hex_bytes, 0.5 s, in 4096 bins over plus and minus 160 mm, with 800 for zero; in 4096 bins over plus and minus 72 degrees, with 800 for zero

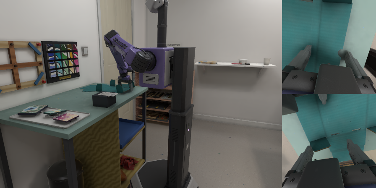R -121 302 1669, 0 100 0, -91 1 42, 94. L -130 365 1540, 11 98 18, 90 -2 -43, 94. Base. Camera 383, 0 26 97, 100 0 0

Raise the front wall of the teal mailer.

7F0A73827800800800000800800800800800800000800800800
